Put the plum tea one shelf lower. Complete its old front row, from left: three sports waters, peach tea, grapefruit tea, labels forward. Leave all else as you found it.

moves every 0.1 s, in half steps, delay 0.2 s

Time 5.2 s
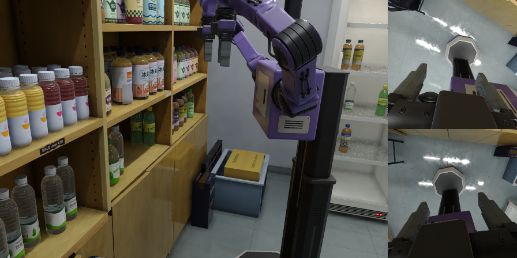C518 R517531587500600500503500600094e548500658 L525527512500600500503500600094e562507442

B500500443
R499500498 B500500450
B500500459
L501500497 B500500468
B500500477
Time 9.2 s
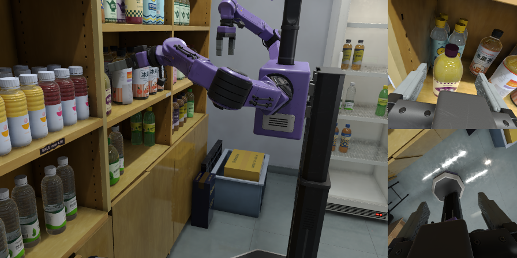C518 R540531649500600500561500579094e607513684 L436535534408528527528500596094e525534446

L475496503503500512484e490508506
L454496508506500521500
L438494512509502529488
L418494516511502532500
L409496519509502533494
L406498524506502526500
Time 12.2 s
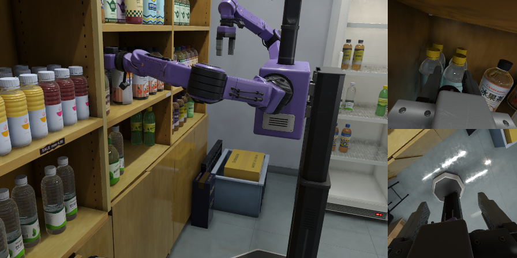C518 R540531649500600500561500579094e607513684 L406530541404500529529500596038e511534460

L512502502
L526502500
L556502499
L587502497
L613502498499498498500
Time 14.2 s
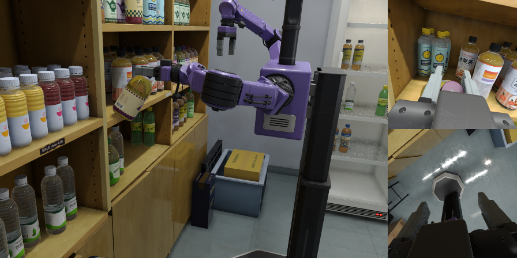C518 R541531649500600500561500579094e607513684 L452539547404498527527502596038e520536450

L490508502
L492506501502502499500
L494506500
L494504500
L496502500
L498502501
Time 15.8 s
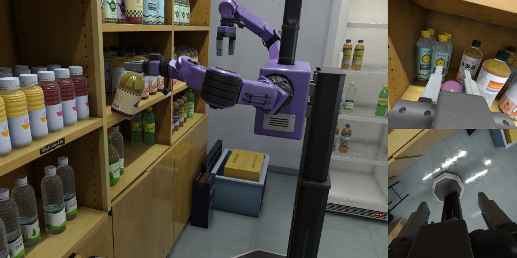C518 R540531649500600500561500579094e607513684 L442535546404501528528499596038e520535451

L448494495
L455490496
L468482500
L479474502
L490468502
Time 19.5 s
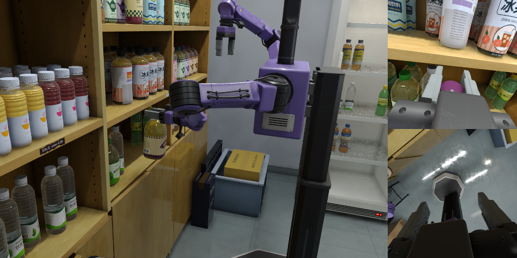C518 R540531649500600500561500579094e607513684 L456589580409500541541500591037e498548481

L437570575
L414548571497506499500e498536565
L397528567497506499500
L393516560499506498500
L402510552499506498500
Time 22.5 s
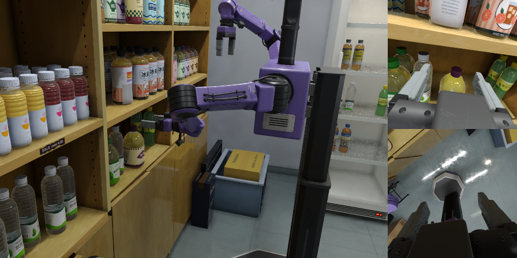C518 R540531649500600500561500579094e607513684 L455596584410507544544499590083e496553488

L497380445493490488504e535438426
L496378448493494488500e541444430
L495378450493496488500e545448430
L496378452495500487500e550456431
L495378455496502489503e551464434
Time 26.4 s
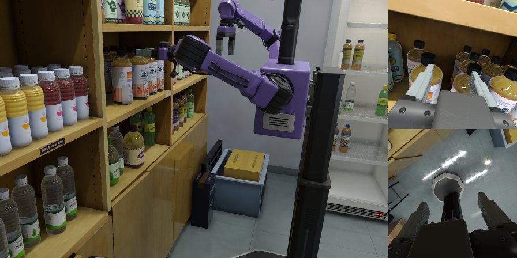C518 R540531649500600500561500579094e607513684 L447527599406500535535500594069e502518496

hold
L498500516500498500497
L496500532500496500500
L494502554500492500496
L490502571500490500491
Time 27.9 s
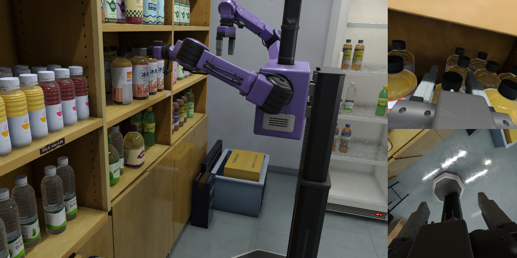C518 R540531649500600500561500579094e607513684 L437527616404500528528500596054e501521518

L500500500500500500490
L500500500500500500490
hold
L500498500
L500488500
L500480500
L500478500
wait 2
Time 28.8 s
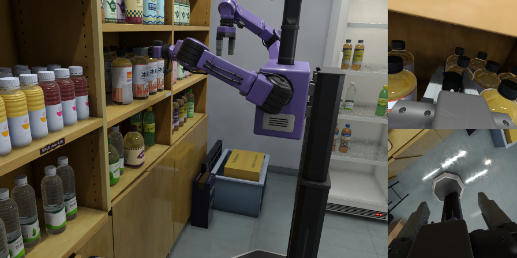C518 R540531649500600500561500579094e607513684 L437527617404501528528500596034e502521518

L507486497
hold
hold
hold
hold
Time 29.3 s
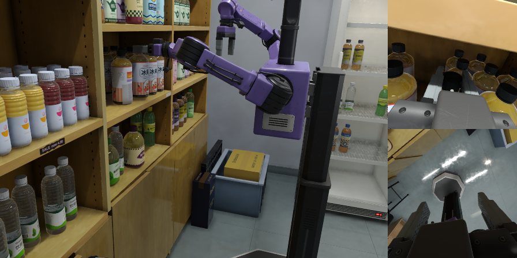C518 R540531649500600500561500579094e607513684 L437524617404501528528500596034e502520518

hold
L506494509
L507496519501500502500
L509498527
L509498529
L508500520
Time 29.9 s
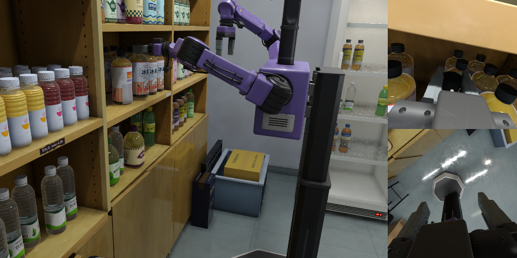C518 R540531649500600500561500579094e607513684 L437524618404501528528500596034e502520520

L506504510
L504506500
L503510497501500502521
hold
hold
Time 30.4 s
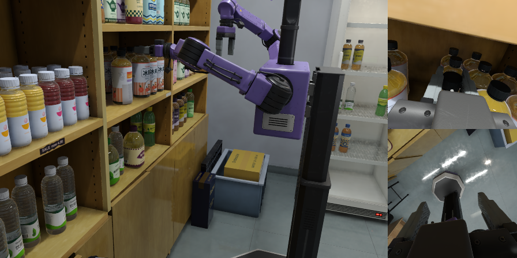C518 R540531650500600500561500579094e607513684 L438526622404501528528500596034e503521524

hold
hold
hold
hold
hold
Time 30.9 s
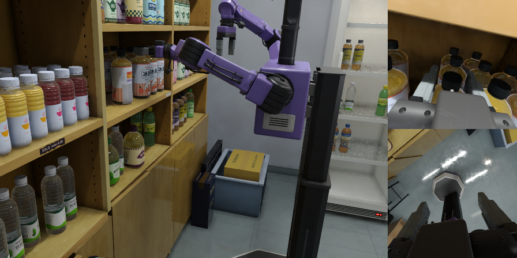C518 R540531649500600500561500579094e607513684 L439526622404500528528499596055e503521524

L502500499
hold
L507500497
L521500494
L536498481498494501500e503486490
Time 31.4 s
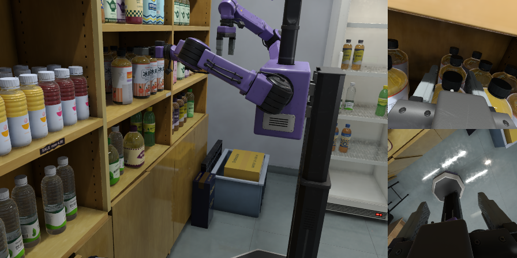C518 R540531649500600500561500579094e607513684 L439527622404500528528500596055e503521524

L546498469498486501500
L544500454500474500500
L533500444499466498500
L516500438499460498500
L497500434499456498500
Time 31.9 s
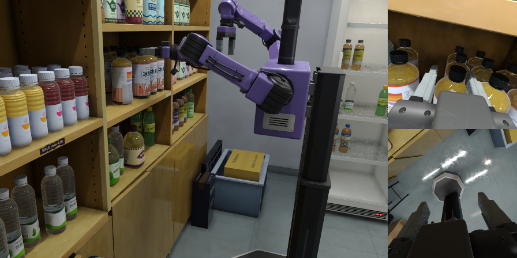C518 R540531649500600500561500579094e607513684 L446527616402499519519500598055e504517522

L482500438500456500500
L473498442500458500500
L470498452500462500500
L473498464500470500500
L480500478500480500500
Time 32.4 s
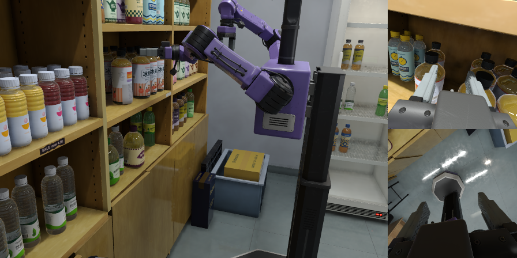C518 R540531649500600500561500579094e607513684 L444527603401500490490500599055e509511527

hold
hold
hold
hold
L492498490502494499500
L483498479502486499500
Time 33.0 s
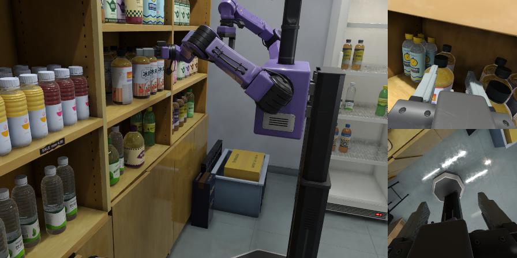C518 R540531649500600500561500579094e607513684 L441527600402500479479501598055e511511530

L467500466500474500500
L454500456500466500500
L441500455500464500500
L434500458500470500500
L437500465500480500500
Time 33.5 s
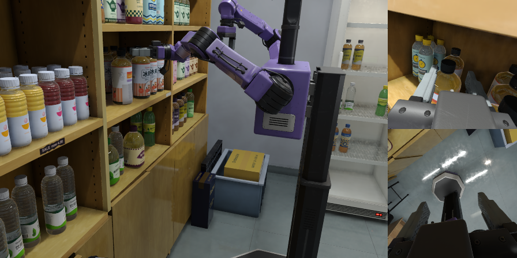C518 R540531649500600500561500579094e607513684 L435527594407500464464500593055e511513534

L445500470
L464500480
hold
hold
L500498500500500500460
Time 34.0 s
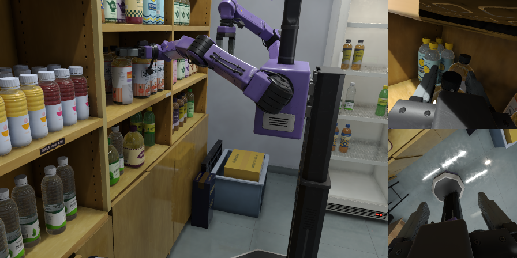C518 R540531649500600500561500579094e607513684 L424527588411501454454500589055e510519538

L501500502500500500460e497506497
L500500500500500500460
L500500500500500500490
L500500500500500500490
L500500500500500500490
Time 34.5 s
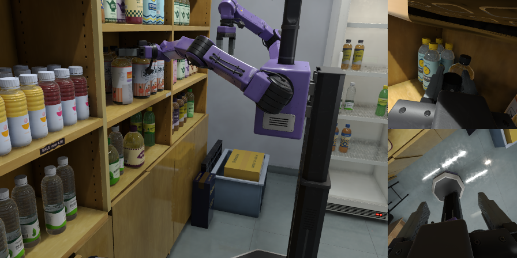C518 R540531649500600500561500579094e607513684 L423527587411500454454500589033e509520538

L500498500
L500490500
L500480500
hold
L504480499
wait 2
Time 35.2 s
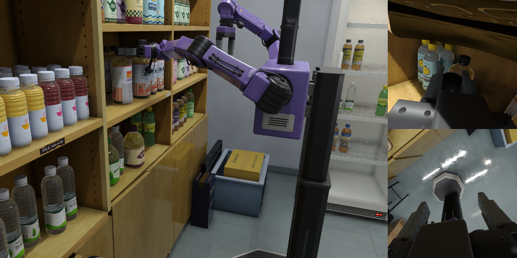C518 R539532649500600500561500579094e607513684 L423526588411501454454500589033e510520538

L504488499
L502490499499500503500
hold
hold
hold
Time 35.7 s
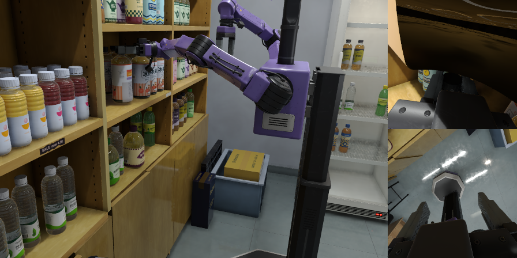C518 R540531649500600500561500579094e607513684 L423524587411501454454500589033e510519538

hold
L504494499501506502500
L504494499501514502500
L504492499501526502500
L503492497500536500500
L506492498498542501500
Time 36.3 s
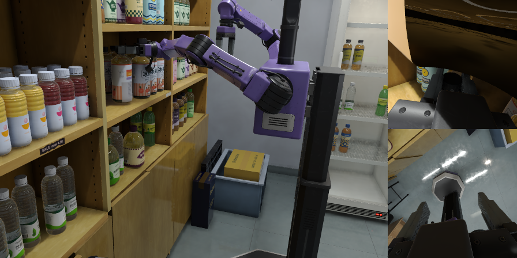C518 R540532650500600499561500579094e607513684 L423524588410500456456500590033e509519536

L507492497498546501500
L508494499501548502500
L509494501501548502500e477512393
L509494501501550502500
L509494501500550500500
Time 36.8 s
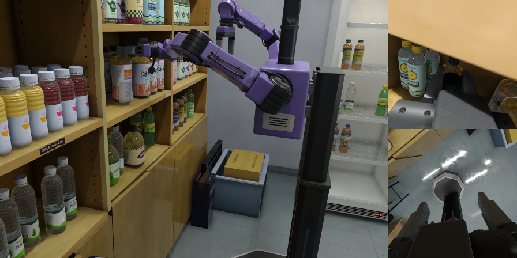C518 R540531649500600499561500579094e607513684 L423524588401500485485500599033e504514517

L511494500500550500500
L511494500501548502500
L511494500501548502500
L511494500501550502500
L512494502501550502500
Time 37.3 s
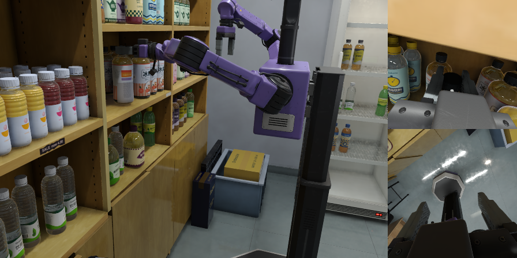C518 R540531649500600499561500579094e607513684 L425524588402501520520500598033e501519496

L513494499501550502500
L513492499501550502500
L513494499501550502500e509536442
L513492499501550502500e510532451
L513494499500548500500
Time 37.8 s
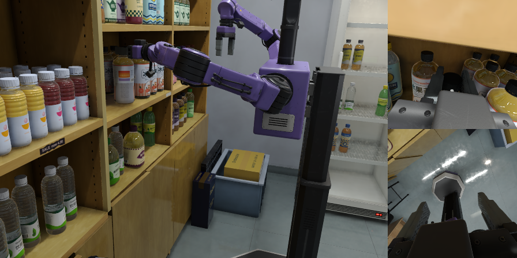C518 R540531649500600499561500579094e607513684 L426525588415500553553500585033e502526481

L513492499501548502500
L513492499501544502500
L513490499501538502500
L510492498501528502500
L506496500
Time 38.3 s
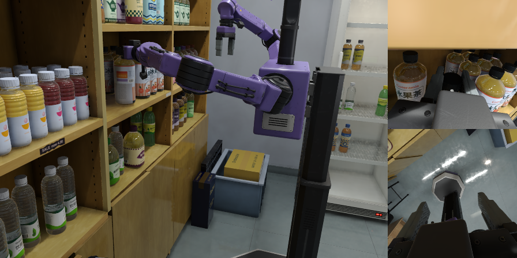C518 R539531649500600500561500579094e607513684 L428525589438501579579500562033e504530473

L504502499
L504506499
L504510499502502499517
L504506499
hold
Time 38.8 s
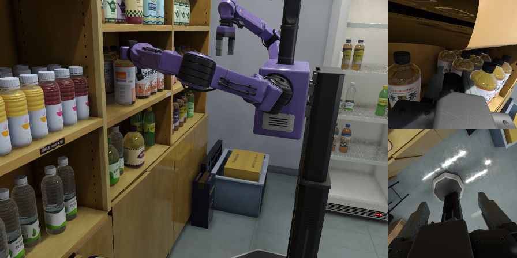C518 R540531649500600500561500579094e607513684 L429526589448501586586500552033e505528472

hold
hold
hold
hold
hold
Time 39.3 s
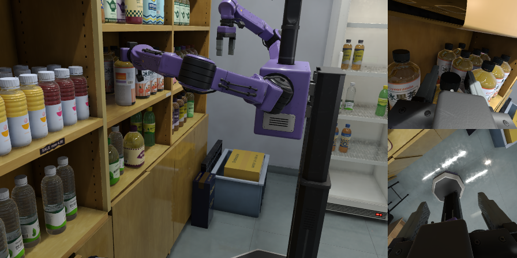C518 R540531649500600500561500579094e607513684 L430527588449500586586500551050e505529472

hold
hold
L498500501500494500500
L498500501500486500500
L497500499500476500500
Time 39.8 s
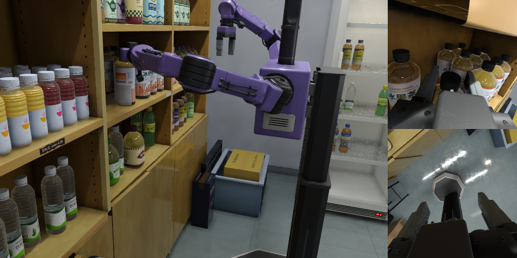C518 R540531649500600500561500579094e607513684 L430527588449500586586500551050e505529472

L497500497500466500500
L496500495500460500500
L496498495500456500500
L495498493500454500500e487502527
L498498494500452500500e486496534
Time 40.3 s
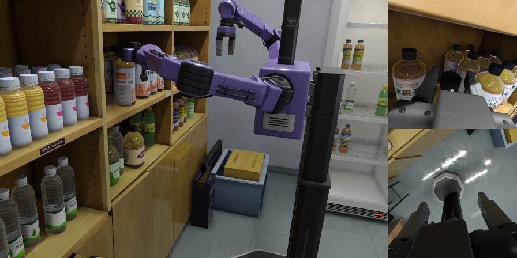C518 R540531649500600500561500579094e607513684 L429527588435500576576500565050e503533472

L498500494500452500500
L497498493500452500500
L498498494500452500500
L498498494500452500500
L500500494500452500500
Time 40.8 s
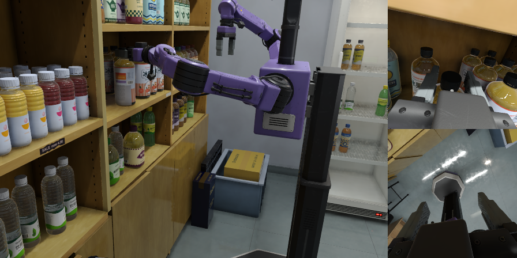C518 R540531649500600500561500579094e607513684 L428527587414500551551500586050e501532479

L499500492500450500500
L499498492500450500500e498466581
L499498492498452501500
L499500492498454501500
L501500493500456500500
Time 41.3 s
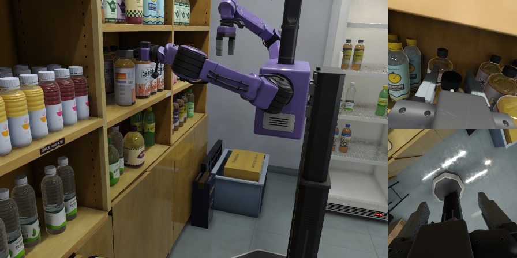C518 R540531649500600500561500579094e607513684 L428527586402500519519500598050e499524493

L501500493500464500500
L502498495500472500500
L501498497
L499500498500492500500
L499500498
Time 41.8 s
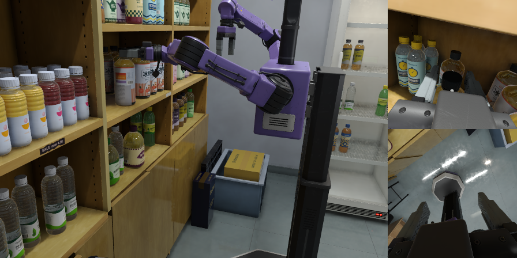C518 R540531649500600500561500579094e607513684 L428527584400500490490500600050e501519508

L499500498500498500460
L500500500500500500460
L501500502500500500461
hold
hold
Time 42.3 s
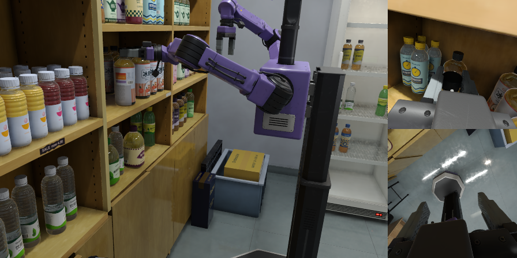C518 R540531649500600500561500579094e607513684 L428527584401500486486500599034e501518510

hold
L502498499
L502488499
L502480499
L502478499
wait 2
L504486499
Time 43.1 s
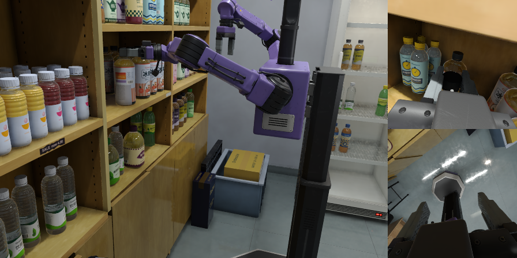C518 R539532649500600500561500579094e607513684 L427526584401501487487500599033e502518510

hold
L502490499
hold
hold
hold
